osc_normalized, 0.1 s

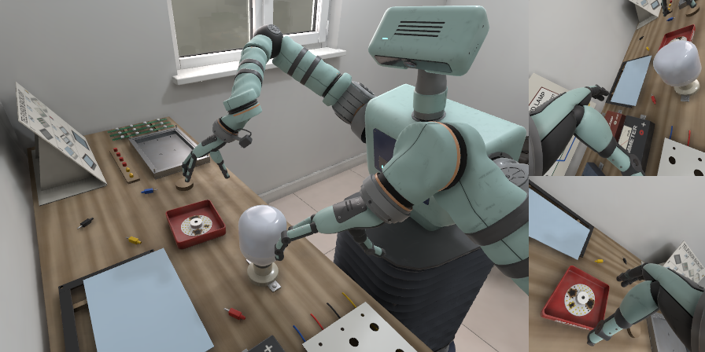R 562 -205 152, 1 0 -100, 96 -27 1, 81, tips 13 -10 104, 18 89 104, 3 89 106. L 483 215 242, 0 0 -100, -91 41 0, 81, tips 13 32 89, 18 -110 90, 4 -111 91. Base. Camera 696 474 591, -33 -77 -54, -92 39 0

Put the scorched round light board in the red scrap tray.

[-0.003, 0.000, 0.006, 0.000, 0.000, 0.000, -1.00, 0.000, 0.000, 0.000, 0.000, 0.000, 0.000, 0.000, 0.000, 0.000, 0.000, 0.000, 0.000, 0.000, 0.000, 0.000, -1.00, 0.000, 0.000, 0.000, 0.000, 0.000, 0.000, 0.000, 0.000, 0.000, 0.000, 0.000, 0.000]
